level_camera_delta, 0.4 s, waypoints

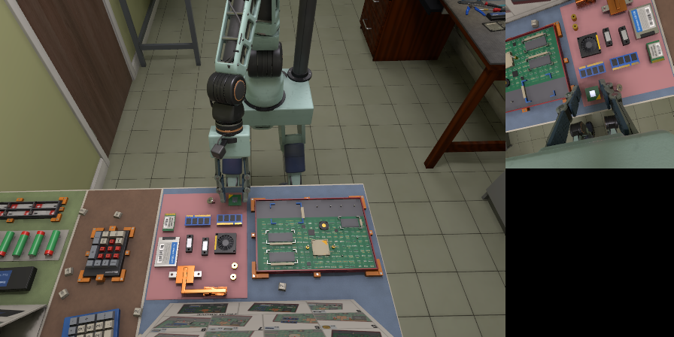R -62 738 471, 1 92 -38, -100 0 -2, 45. Base. Camera 1648, -1 80 60, 100 2 0

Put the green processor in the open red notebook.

R499527508500500500500 B500500500
